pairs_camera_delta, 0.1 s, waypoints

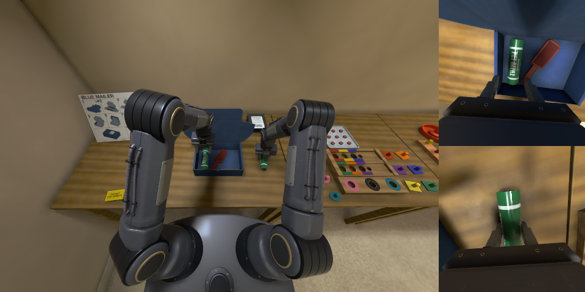R 267 77 884, 10 61 79, 98 6 -18, 39. L -84 24 778, -9 60 80, 100 5 7, 56. Base. Head 0 53. Camera 774, 0 -60 -80

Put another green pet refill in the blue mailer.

R: position x=+0 y=+0 z=+0 rotation rx=+0.2 ry=+0.3 rz=+0.3 grip=-3 | L: position x=+0 y=+0 z=+0 rotation rx=+0.1 ry=+0.0 rz=+0.0 | base forward=+0 left=+0 turn_left=+0.0 | head pan=+0.4 tilt=-0.1
